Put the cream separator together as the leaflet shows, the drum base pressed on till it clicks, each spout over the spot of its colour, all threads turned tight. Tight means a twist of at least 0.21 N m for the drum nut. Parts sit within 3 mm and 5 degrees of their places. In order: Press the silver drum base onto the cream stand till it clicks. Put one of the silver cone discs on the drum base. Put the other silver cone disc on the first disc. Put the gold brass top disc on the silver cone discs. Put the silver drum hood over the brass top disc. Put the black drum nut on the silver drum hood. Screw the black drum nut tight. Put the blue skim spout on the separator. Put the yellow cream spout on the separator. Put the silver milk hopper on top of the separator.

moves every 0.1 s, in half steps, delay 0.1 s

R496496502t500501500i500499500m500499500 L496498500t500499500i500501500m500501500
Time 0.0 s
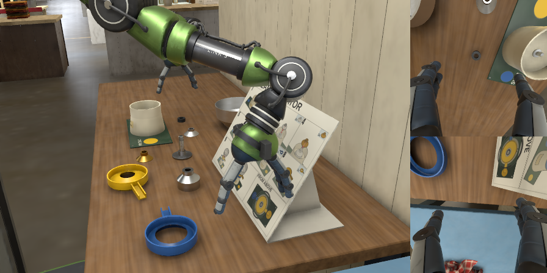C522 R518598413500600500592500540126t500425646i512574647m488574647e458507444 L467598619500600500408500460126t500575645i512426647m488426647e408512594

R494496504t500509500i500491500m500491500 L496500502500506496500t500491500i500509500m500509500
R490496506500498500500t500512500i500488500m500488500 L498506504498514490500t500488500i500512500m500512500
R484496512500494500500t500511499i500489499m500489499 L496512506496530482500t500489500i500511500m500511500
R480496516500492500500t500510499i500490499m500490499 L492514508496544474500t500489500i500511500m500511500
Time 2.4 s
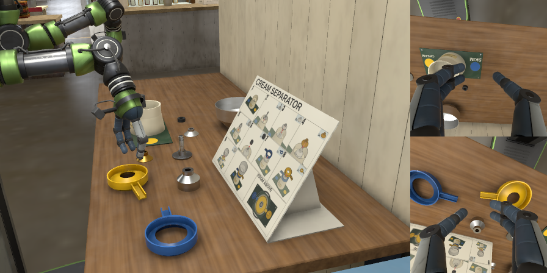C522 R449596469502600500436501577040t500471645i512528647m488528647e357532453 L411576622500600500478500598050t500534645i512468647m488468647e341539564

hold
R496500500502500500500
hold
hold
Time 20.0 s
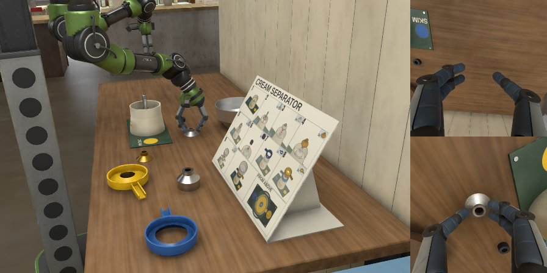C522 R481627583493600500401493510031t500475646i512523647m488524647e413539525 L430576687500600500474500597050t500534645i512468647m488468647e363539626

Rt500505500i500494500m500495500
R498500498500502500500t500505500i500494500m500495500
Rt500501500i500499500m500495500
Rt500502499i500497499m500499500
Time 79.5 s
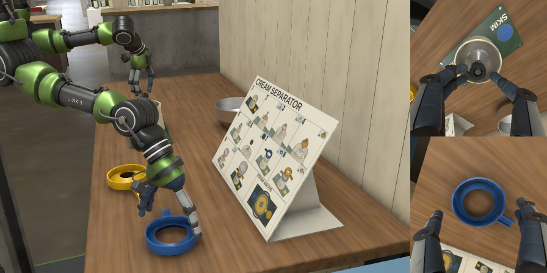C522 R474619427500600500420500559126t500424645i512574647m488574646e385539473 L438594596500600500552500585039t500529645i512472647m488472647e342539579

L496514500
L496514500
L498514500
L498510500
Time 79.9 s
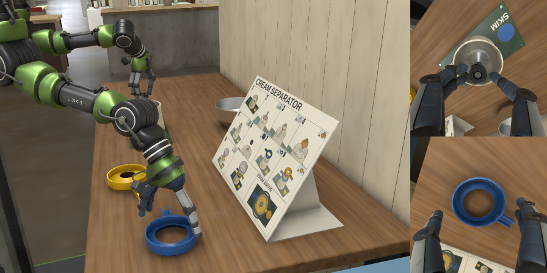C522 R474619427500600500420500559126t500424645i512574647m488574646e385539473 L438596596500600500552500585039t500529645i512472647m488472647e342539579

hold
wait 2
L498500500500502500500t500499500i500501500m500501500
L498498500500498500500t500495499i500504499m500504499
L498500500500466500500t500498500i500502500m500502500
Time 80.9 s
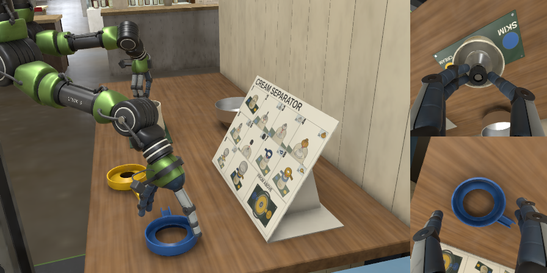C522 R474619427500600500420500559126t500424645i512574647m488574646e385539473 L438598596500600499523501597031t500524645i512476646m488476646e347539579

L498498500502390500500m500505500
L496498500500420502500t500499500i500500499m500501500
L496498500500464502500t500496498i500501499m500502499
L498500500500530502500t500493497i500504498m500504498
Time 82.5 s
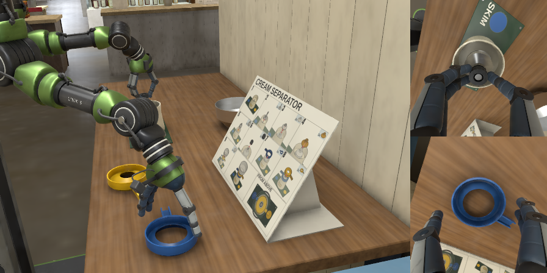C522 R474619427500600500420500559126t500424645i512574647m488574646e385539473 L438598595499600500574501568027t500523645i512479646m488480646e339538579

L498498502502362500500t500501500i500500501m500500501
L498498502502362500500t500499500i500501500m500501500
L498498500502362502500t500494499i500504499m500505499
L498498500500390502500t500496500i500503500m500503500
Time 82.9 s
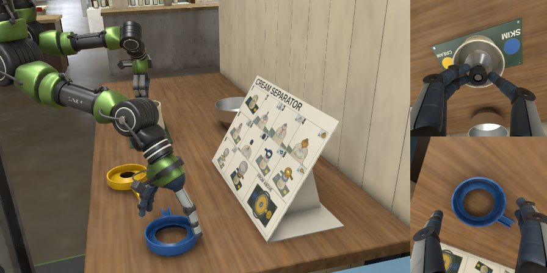C522 R474619427500600500420500559126t500424645i512574647m488574646e385539473 L438598596501600499503500600030t500525645i512477647m488478647e350539579

L498498500500432502500t500499500i500501500m500501500
L498498500500498502500t500496499i500504499m500504499
L498498500500564502500t500492497i500507498m500507498
L498498500500610500500t500491497i500507498
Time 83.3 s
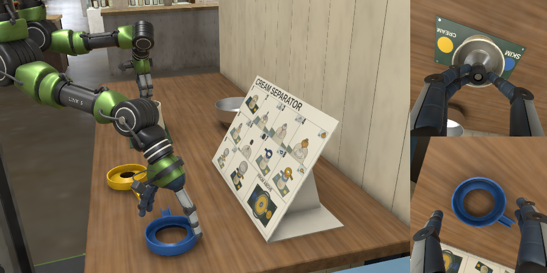C522 R474619427500600500420500559126t500424645i512574647m488574646e385539473 L438598596501600500458500591026t500523645i512479646m488480646e358539579

L496498500500632500500t500490497i500508498m500507498
L496498500500638500500i500508498
L496498500500640500500
L498498500500638498500
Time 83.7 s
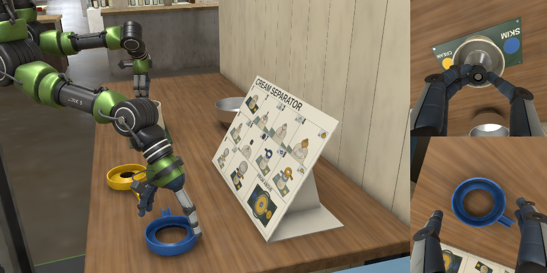C522 R474619427500600500420500559126t500424645i512574647m488574646e385539473 L438598596499600499525501597024t500522645i512480646m488482646e347539579

L496498500500634498500
L498496502502592496500t500495499i500504499m500503499
L496496502502512496500t500499500i500501500m500501500
L496498502502438496500t500501500i500499500m500499500
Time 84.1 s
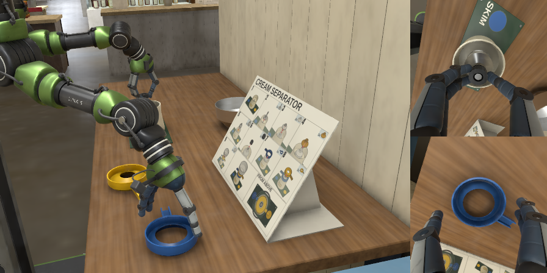C522 R474619427500600500420500559126t500424645i512574647m488574646e385539473 L438598595498600500584501554024t500522645i512480646m488482646e338538578

L498498502500390498500t500502500i500497500m500497500
L498498502500370498500t500503500i500496500m500497500
L500498502500362500500m500497500
L498498502502360500500t500499500i500501500m500501500
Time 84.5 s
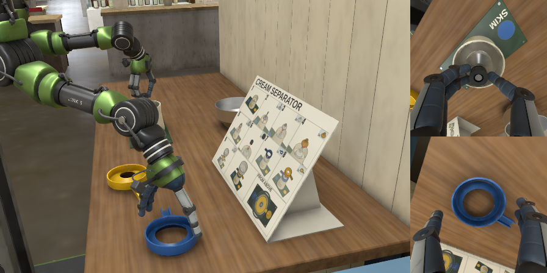C522 R474619427500600500420500559126t500424645i512574647m488574646e385539473 L438598596500600499550501586030t500525645i512477646m488479646e342539579

L498498500502360502500t500495499i500505499m500504499
L498498500502374502500t500496500i500504500m500502500
L498498500500414502500t500500501i500501500m500500501
L498498500500470502500t500497499i500502499m500502499
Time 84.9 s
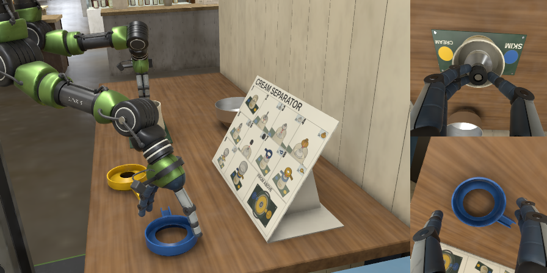C522 R474619427500600500420500559126t500424645i512574647m488574646e385539473 L438598596501600500472500596026t500523645i512479646m488480646e356539579

L498498500498540502500t500493497i500505498m500506498
L498498500498594500500t500495498i500503499m500504499
L498498500500626500500i500503499
L498498500500636500500t500495499i500504499m500503499
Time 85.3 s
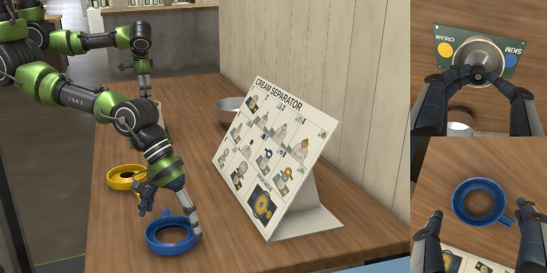C522 R474619427500600500420500559126t500424645i512574647m488574646e385539473 L438598596500600499478501598024t500522644i512480646m488481646e355539579

L498498500502638498500i500505499m500504499
L498498500500638498500t500493498m500505498
L498498500500636498500i500506498m500506498
L498498500502624496500t500492497
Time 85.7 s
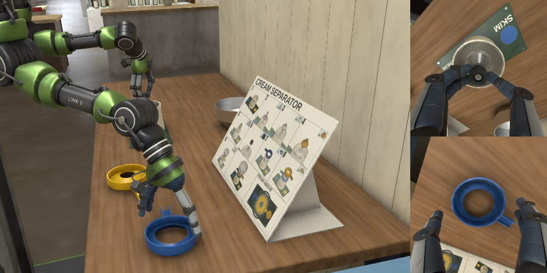C522 R474619427500600500420500559126t500424645i512574647m488574646e385539473 L438598596499600499555501583024t500522645i512480646m488481646e342539579

L500496502501586494500t500491497i500507498m500506498
L500496502501546494500
hold
Lt500492498m500507498
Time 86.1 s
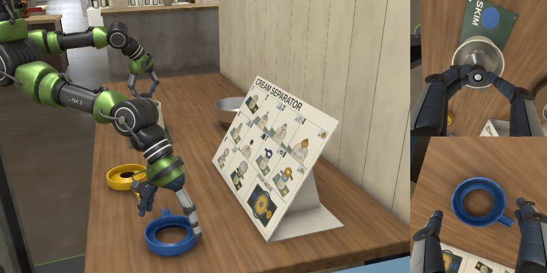C522 R474619427500600500420500559126t500424645i512574647m488574646e385539473 L438598596500600500591500541023t500521644i512481646m488481646e336538578

hold
hold
L498498502498502500500t500496499i500504499m500504499
L498498500498496500500t500500499i500501500m500501500
L498498500498464500500t500502500i500499500m500499500
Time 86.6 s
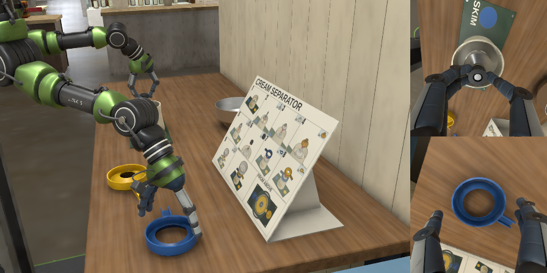C522 R474619427500600500420500559126t500424645i512574647m488574646e385539473 L438598596500600500592499539023t500521645i512480646m488481646e336538577

L496498500500424500500t500503500i500497500m500497500
L498498502500390500500t500503500i500497500m500497500
L498498502500372500500
L500498502502362500500i500498500m500498500
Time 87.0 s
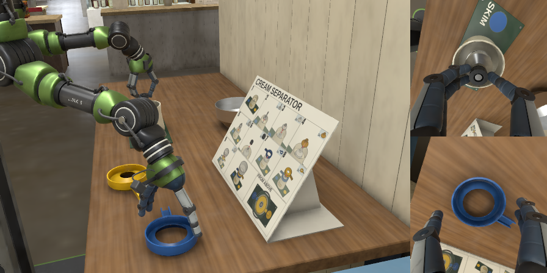C522 R474619427500600500420500559126t500424645i512574647m488574646e385539473 L438598596500600499574501568030t500525645i512478646m488478646e339538578

L498498500502360500500t500500501i500501500m500501500
L498498500502358500500t500497501i500504500m500504500
L498498500500362502500
L498498500500392502500t500498500i500499500m500499500
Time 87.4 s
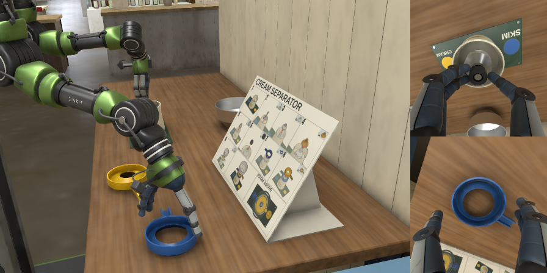C522 R474619427500600500420500559126t500424645i512574647m488574646e385539473 L438598596501600500502500600030t500525645i512478646m488478646e350539579

L496498500500436502500t500497499i500502500m500502500
L496498500500506502500t500493497i500505498m500505498
L498498500498568502500t500492497i500506498m500506498
L498498500498614502500m500505499
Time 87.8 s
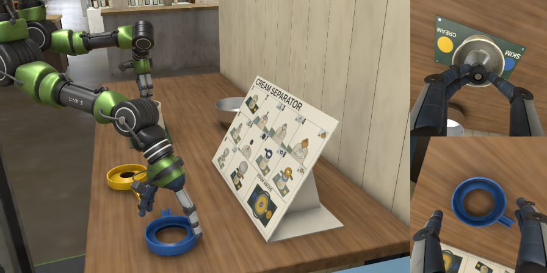C522 R474619427500600500420500559126t500424645i512574647m488574646e385539473 L438598596501600500459500591025t500522645i512479646m488480646e358539579

L498498500500632500500t500494499i500506499
L498498500502638498500t500493498m500505499
L498498500502640498500t500492498i500507498m500506498
L498498500500638498500t500491497i500508498
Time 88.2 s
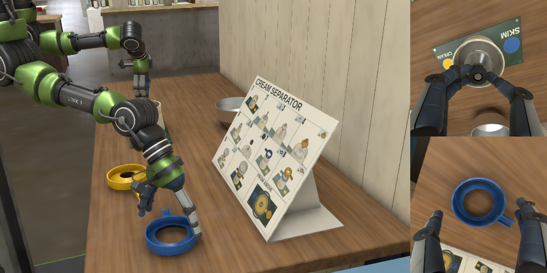C522 R474619427500600500420500559126t500424645i512574647m488574646e385539473 L438598596499600499527501596024t500521645i512480646m488481646e347539579

L498498500500634498500m500506498
L498498502502584496500t500495499i500503499m500503499
L498498502502504496500t500500501i500499500m500499500
L496498502500430498500t500502500i500498500m500499500
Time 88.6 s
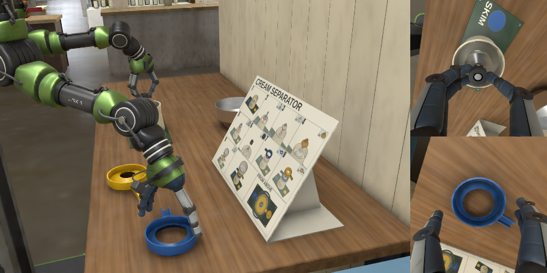C522 R474619427500600500420500559126t500424645i512574647m488574646e385539473 L438598596499600500585501553023t500521645i512480646m488481646e338538578

L496498500500386500500t500503500i500497500m500498500
L498498502500368498500t500503499i500496500m500497500
L500498502502362498500
L500498502502360500500t500500501i500501500m500499500
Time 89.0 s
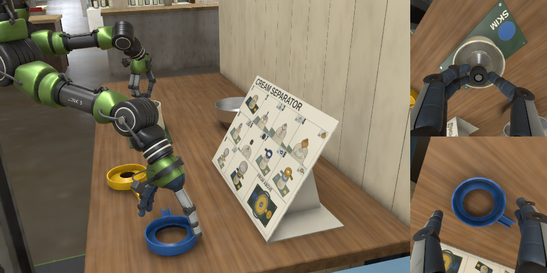C522 R474619427500600500420500559126t500424645i512574647m488574646e385539473 L438598596500600499549501587030t500525645i512477646m488479646e343539579

L498498500500360502500t500496500i500504500m500503500
L496498500500378502500t500496500i500505500
L496498500500418502500t500499500i500501500m500501500
L498498500500476502500t500495499i500503499m500503499
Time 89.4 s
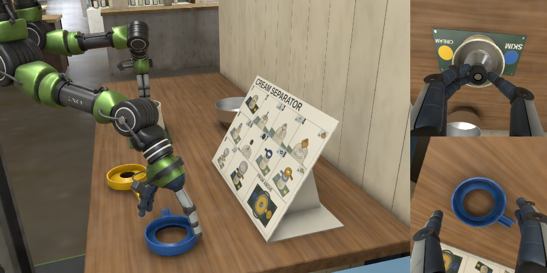C522 R474619427500600500420500559126t500424645i512574647m488574646e385539473 L438598596501600500471500596027t500523645i512479647m488479646e356539579

L498498500500546502500t500491497i500506498m500506498
L498498500500598502500t500493498i500505499m500505499
L498498500500628500500i500506498
L498498500500636500500t500493498m500505499
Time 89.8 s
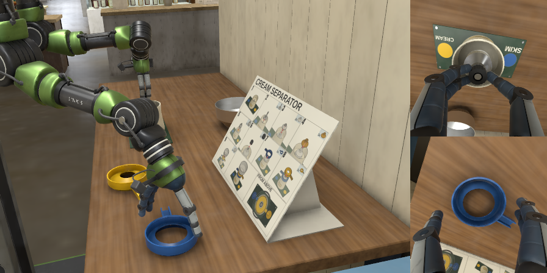C522 R474619427500600500420500559126t500424645i512574647m488574646e385539473 L438598596500600500480500598024t500521645i512479646m488481646e355539579

L498498500500640498500t500492498i500507498
L498498500500638498500t500491497i500508498m500506498
L498498500500634498500
L498498500502612496500t500493498i500505499m500504499
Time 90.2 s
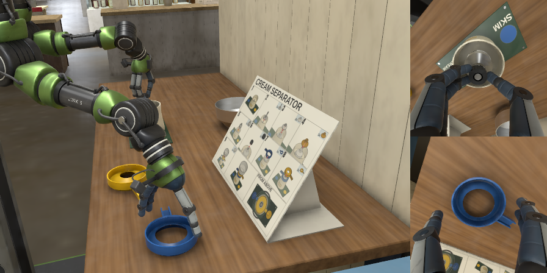C522 R474619427500600500420500559126t500424645i512574647m488574646e385539473 L438598596499600499557501582023t500521645i512480646m488481646e342539579

L498498500502538496500t500498500i500501500m500501500
L496498502502458496500t500501500i500499500m500499500
L496498502500400498500t500502500i500498500m500498500
L498498502500374498500t500503500i500496500m500496500
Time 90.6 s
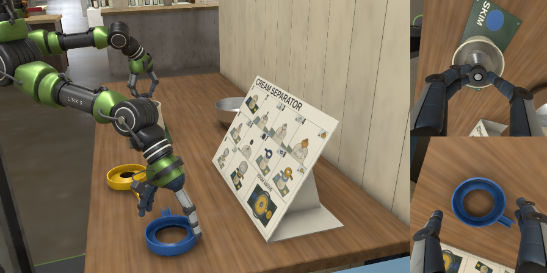C522 R474619427500600500420500559126t500424645i512574647m488574646e385539473 L438598596499600500581500559025t500522645i512480647m488480646e338538578

L500498502500364500500
L500498500500360500500i500502500m500502500
L498498500500360500500t500496499i500504499
L498498500502366502500t500498500i500502500m500501500
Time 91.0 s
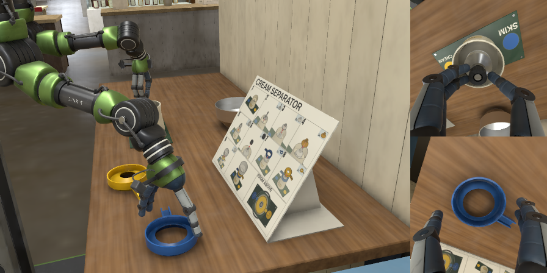C522 R474619427500600500420500559126t500424645i512574647m488574646e385539473 L438598596501600499518501598031t500525645i512477647m488477646e348539579

L498498500500402502500t500500501
L498498500500450502500t500497499i500503499m500503499
L496498500500520502500t500492497i500507498m500506498
L498498500500578502500t500494498i500506499m500505499
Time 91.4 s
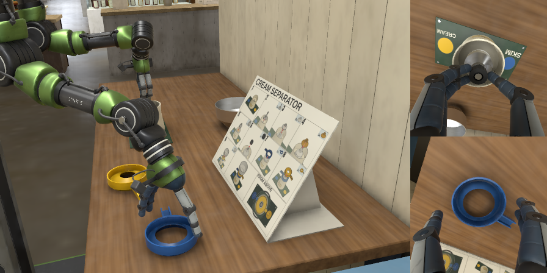C522 R474619427500600500420500559126t500424645i512574647m488574646e385539473 L438598596501600500458500591027t500524645i512479646m488479646e358539579

L498498500500618502500t500494499i500506499
L498498500500634500500t500494498i500507498m500505499
L496498500500640500500t500492498i500508498
L496498500500640498500t500491497i500508497m500506498
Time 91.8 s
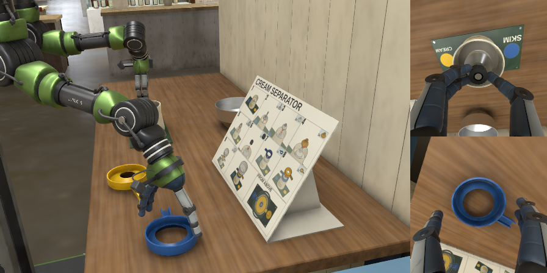C522 R474619427500600500420500559126t500424645i512574647m488574646e385539473 L438598596499600500511500599025t500522645i512480646m488481646e350539579

L498498500500638498500
L498498502500632496500
L498498502502600496500
hold
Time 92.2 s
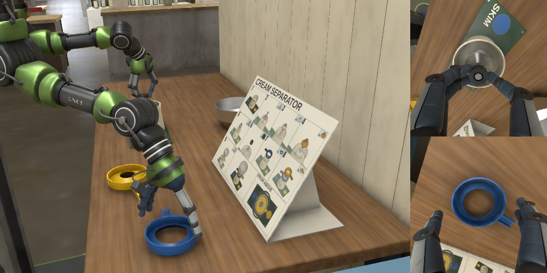C522 R474619427500600500420500559126t500424645i512574647m488574646e385539473 L438598595498600499579502561024t500522645i512480646m488482646e339538578

L498496502502522496500
hold
hold
hold
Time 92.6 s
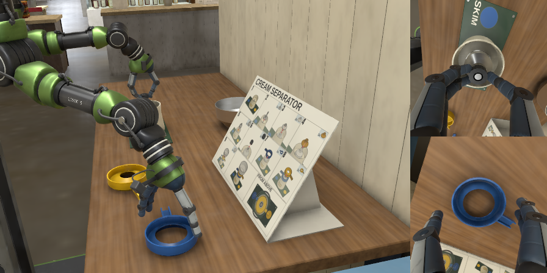C522 R474619427500600500420500559126t500424645i512574647m488574646e385539473 L438598595500600501592500540024t500522645i512480646m488482646e336538577

L498498502500502500500t500495499i500506499m500504499
L498498502500498500500t500499500i500501500m500501500
L498498502498464500500t500501500i500499500m500499500
L496498502498424500500t500502500i500498500m500498500
L496498502500390500500t500503500i500497500m500497500
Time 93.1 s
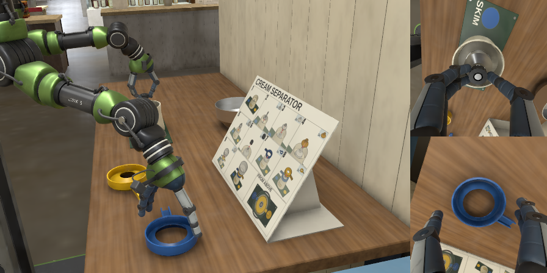C522 R474619427500600500420500559126t500424645i512574647m488574646e385539473 L438598596500600500588500548027t500523645i512479647m488480646e336538578

L498498502500372500500
L500498502502364500500
L500498500502360500500t500499501i500502500m500501501
L500498500502360500500t500496501i500504500m500503501
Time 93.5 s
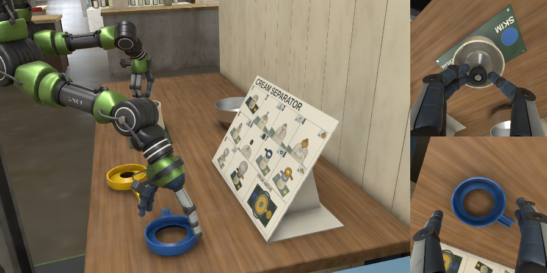C522 R474619427500600500420500559126t500424645i512574647m488574646e385539473 L438598596500600499532501595032t500526645i512476647m488478646e344539579

L498498500502360500500t500496500i500504500m500503500
L498498500500392502500
L496498500500436502500t500494498i500505499m500505499
L498498500498506502500t500490496i500508497m500508497
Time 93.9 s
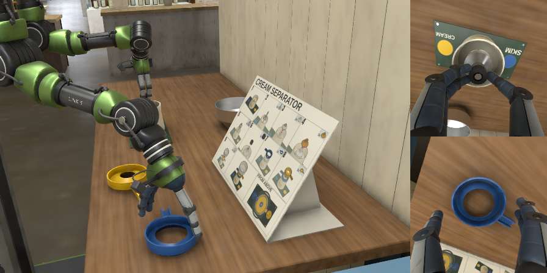C522 R474619427500600500420500559126t500424645i512574647m488574646e385539473 L438598596501600500461500592026t500523646i512479647m488480647e357539579

L498498500498568502500t500489496i500509497m500509497
L498498500500614502500t500492498i500507498m500506498
L498498500500632500500t500494498m500505499
L498498500500638498500t500493498i500507498m500506499
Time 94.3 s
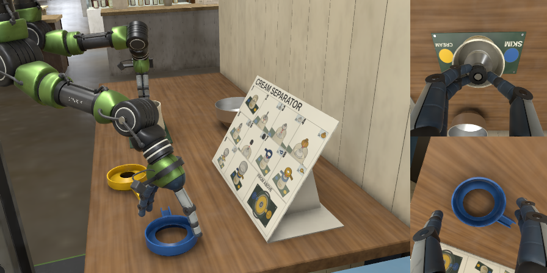C522 R474619427500600500420500559126t500424645i512574647m488574646e385539473 L438598596500600499497501600024t500521645i512480646m488481646e354539579

L498498500500640498500t500491497i500508497m500507498
L498498500502638498500t500490497m500508498
L498498500502634498500i500508498
L498496502502584496500t500495499i500504499m500504499
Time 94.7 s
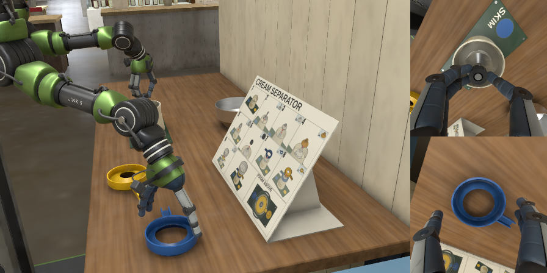C522 R474619427500600500420500559126t500424645i512574647m488574646e385539473 L438598595498600500571501571023t500521645i512481646m488482646e341539579

L498498502500504496500t500501500i500499500m500499500
L498498502500430498500t500502500i500498500m500498500
L498498502500386498500t500503500i500497500m500498500
L498498502500368498500t500503500i500496500m500497500
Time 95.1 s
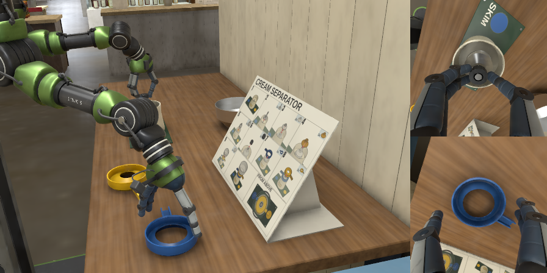C522 R474619427500600500420500559126t500424645i512574647m488574646e385539473 L438598596499600500572501570028t500524645i512479647m488479647e339538578

L498498502502362498500t500503500m500497500
L498498500502360500500t500499500i500501500m500501500
L498498500500360502500t500495499i500504499m500505499
L496498500500378502500t500495500i500504500m500503500
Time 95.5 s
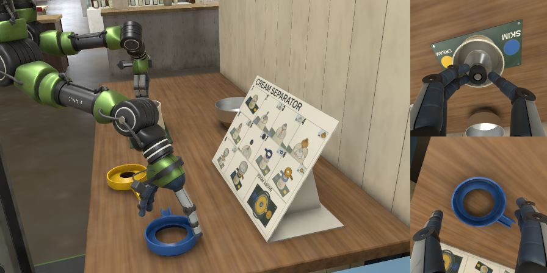C522 R474619427500600500420500559126t500424645i512574647m488574646e385539473 L438598596501600500500500600031t500525645i512477647m488478647e349539579

L496498500500418502500t500499500i500501500
L496498500500476502500t500496499i500503499m500504499
L498498500500546502500t500492497i500506498m500507497
L498500500500598502500t500491497i500507498m500508497
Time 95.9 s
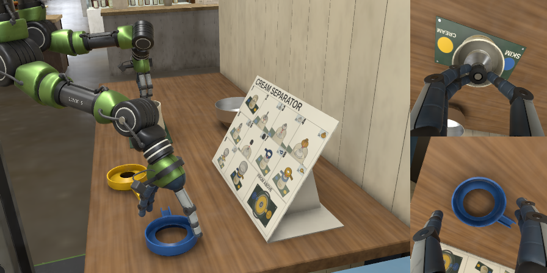C522 R474619427500600500420500559126t500424645i512574647m488574646e385539473 L438598596501600500460500591025t500522645i512479646m488481647e358539579

L498498500500628500500t500491497i500508498m500508498
L498498500500636500500m500507498
L498498500500638500500
L498498500500638498500
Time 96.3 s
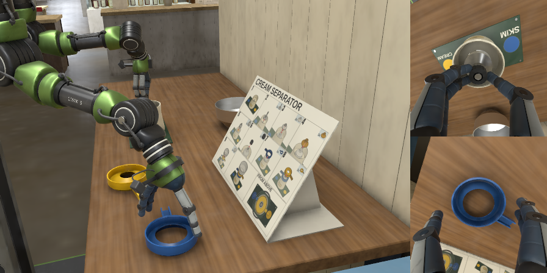C522 R474619427500600500420500559126t500424645i512574647m488574646e385539473 L438598596500600499520501598023t500521644i512480646m488482646e348539579

L498498500500634498500
L498498502502612496500t500494498i500505499m500505499
L498498502502538496500t500498500i500501500m500501500
L496498502502458496500t500501500i500499500m500499500
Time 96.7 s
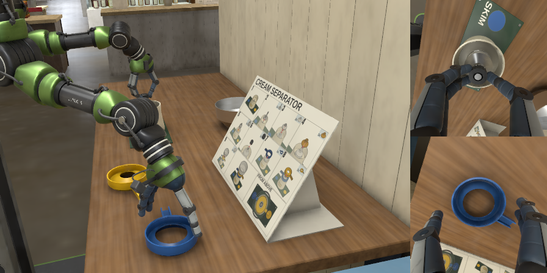C522 R474619427500600500420500559126t500424645i512574647m488574646e385539473 L438598595498600500582501557023t500521644i512480646m488482646e338538578

L496498502500400498500t500502500i500498500m500498500
L498498502500372498500t500503500i500496500m500497500
L500498502500364500500
L500498500502362500500i500502500m500502500
